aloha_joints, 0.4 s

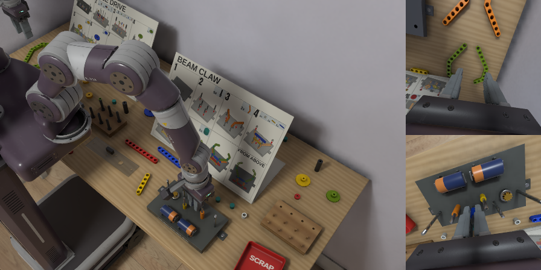R joints 72 30 39 90 0 21 -65, 178 -541 51, 0 0 -100, 12 99 0, 10. L joints 43 13 32 111 0 24 -44, 289 404 133, 0 0 -100, 0 100 0, 45. Torso joints 646. Base. Camera -232 -898 1029, 49 40 -78, 63 -77 0
[0.756, 0.232, 0.562, 1.931, 0.007, 0.421, -0.761, 0.48, 1.249, 0.516, 0.677, 1.573, 0.000, 0.371, -1.133, 0.11, 0.646, 0.000, 0.000, 0.000]

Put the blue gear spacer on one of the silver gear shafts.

[0.756, 0.232, 0.562, 1.931, 0.007, 0.420, -0.761, 0.48, 1.251, 0.543, 0.684, 1.558, 0.001, 0.351, -1.136, 0.00, 0.646, 0.000, 0.000, 0.000]
